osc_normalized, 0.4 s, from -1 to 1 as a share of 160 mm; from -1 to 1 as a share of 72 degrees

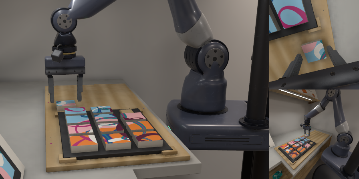R 488 102 45, -1 0 -100, 97 22 -1, 67. Camera 323 1143 338, -3 -97 -25, -100 3 2

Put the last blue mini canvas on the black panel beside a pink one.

[0.003, 0.002, -0.100, 0.000, 0.000, 0.000, -0.22]
